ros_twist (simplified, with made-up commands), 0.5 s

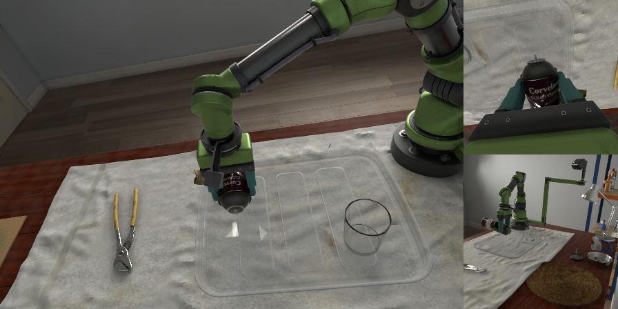R 476 163 149, 3 1 -100, 100 5 3, 64. Camera 397 540 615, 12 -71 -69, -98 1 -18

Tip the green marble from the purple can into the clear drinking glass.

twist: {linear: {x: -0.051, y: 0.027, z: 0.050}, angular: {x: -0.09, y: 0.60, z: -0.41}}
gripper: {position: 0.054}
